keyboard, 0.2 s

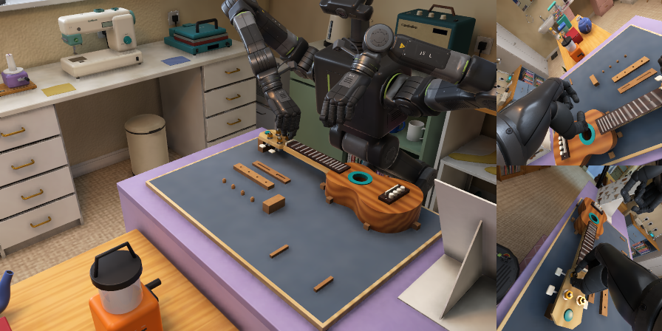R 112 595 1191, 0 100 0, 59 0 -81, 5, tips 17 32 125, 16 59 126, 7 45 62, -10 43 56, -22 42 51. L 215 483 1007, -1 100 0, 77 0 64, 10, tips 17 -29 106, 17 -65 108, 6 -43 74, -10 -40 66, -21 -39 59. Base. Camera 686, 0 51 86, 100 1 0

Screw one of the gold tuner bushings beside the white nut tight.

R> r3 w2 q7 x1 thumb -1 -2 0 index -1 2 0
